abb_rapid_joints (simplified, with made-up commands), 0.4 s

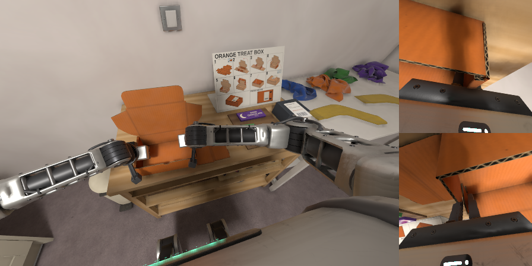R joints 50 29 -81 107 21 -84 82, 460 -81 44, 55 -4 -83, 7 100 0, 13. L joints 52 42 -84 109 28 -70 73, 459 144 20, 50 -2 -87, 5 100 0, 9. Torso joints 397. Base. Head -15 50. Camera 112 -21 516, 62 -17 -76, -26 -97 0
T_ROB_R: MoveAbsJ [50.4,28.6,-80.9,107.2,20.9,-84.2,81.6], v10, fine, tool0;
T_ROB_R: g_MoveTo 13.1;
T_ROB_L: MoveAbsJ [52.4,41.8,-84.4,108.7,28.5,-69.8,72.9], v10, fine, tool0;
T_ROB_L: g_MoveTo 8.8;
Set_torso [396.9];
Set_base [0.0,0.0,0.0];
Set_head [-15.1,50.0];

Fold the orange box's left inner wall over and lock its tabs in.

T_ROB_R: MoveAbsJ [53.4,34.4,-76.6,117.0,29.4,-89.4,79.8], v150, fine, tool0;
T_ROB_L: MoveAbsJ [51.1,41.8,-85.1,107.0,26.7,-66.9,73.1], v30, fine, tool0;
T_ROB_L: g_MoveTo 0.0;
Set_base [-0.1,-0.1,0.0];
